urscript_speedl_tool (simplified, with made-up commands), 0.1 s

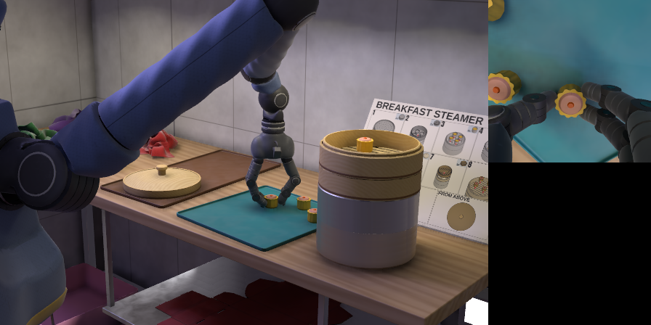R 73 603 1730, -1 100 -1, -100 -1 -5, 27, tips 0 -26 176, 15 23 178, -15 23 178. Base. Camera 1455, 0 28 96, 100 0 0

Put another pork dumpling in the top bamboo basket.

speedl(in_tool([0.039, -0.012, -0.128, 0.00, 0.00, 0.00]), a=5)
rq_move(235)
set_thumb([0.000, 0.000, 0.000])
set_index([0.000, 0.000, 0.000])
set_middle([0.000, 0.000, 0.000])
set_base([0.000, 0.000, 0.00])
